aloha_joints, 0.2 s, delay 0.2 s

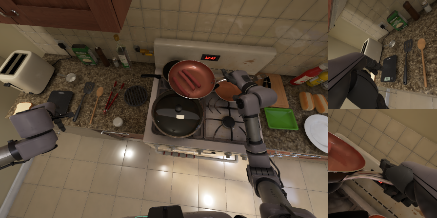R joints 8 30 111 30 -53 9, 583 -373 250, 42 12 -90, 90 6 43, 0, tips 54 100 77, 21 41 67, 5 44 64, -12 45 58, -29 49 57. L joints -30 102 137 33 -80 94, 401 465 294, -14 28 -95, -86 -51 -3, 96, tips 15 12 123, 26 -105 124, 5 -106 125, -16 -106 122, -40 -102 103. Torso joints 728. Base. Camera 216 -3 817, 36 -2 -93, -6 -100 0
[-0.529, 1.783, 2.398, 0.574, -1.393, 1.636, 1.00, 0.015, 0.012, 0.123, 0.026, -0.105, 0.124, 0.005, -0.106, 0.125, -0.016, -0.106, 0.122, -0.040, -0.102, 0.103, 0.140, 0.530, 1.940, 0.525, -0.931, 0.160, 0.00, 0.054, 0.100, 0.077, 0.021, 0.041, 0.067, 0.005, 0.044, 0.064, -0.012, 0.045, 0.058, -0.029, 0.049, 0.057, 0.728, 0.000, 0.000, 0.000]

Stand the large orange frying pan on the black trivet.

[-0.530, 1.786, 2.396, 0.575, -1.391, 1.636, 1.00, 0.015, 0.012, 0.123, 0.026, -0.105, 0.124, 0.005, -0.106, 0.125, -0.016, -0.106, 0.122, -0.040, -0.102, 0.103, 0.138, 0.547, 1.937, 0.561, -0.912, 0.188, 0.00, 0.054, 0.100, 0.077, 0.022, 0.044, 0.062, 0.005, 0.046, 0.059, -0.012, 0.047, 0.056, -0.029, 0.049, 0.057, 0.729, -0.001, 0.033, 0.010]
